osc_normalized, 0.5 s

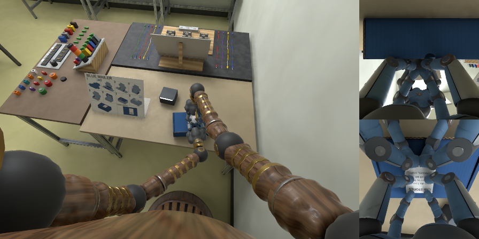R 717 13 97, 0 1 -100, 54 84 1, 42, tips 0 -31 179, 31 0 179, 0 30 179, -31 0 178. L 646 -3 105, 87 18 -46, -46 62 -63, 8, tips 0 20 175, 18 -6 173, 2 -7 170, -8 3 169. Base. Camera 101 11 1111, 49 8 -87, 16 -99 0

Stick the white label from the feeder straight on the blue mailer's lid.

[0.000, 0.000, 0.000, 0.000, 0.000, 0.000, 0.52, 0.000, 0.000, 0.000, 0.000, 0.000, 0.000, -0.006, 0.006, 0.000, 0.000, 0.000, 0.000, -0.013, -0.002, 0.017, 0.000, 0.000, 0.000, 0.92, 0.000, 0.102, 0.065, 0.135, 0.006, 0.096, 0.005, -0.133, 0.110, -0.130, 0.002, 0.113, 0.000, 0.000, 0.000]
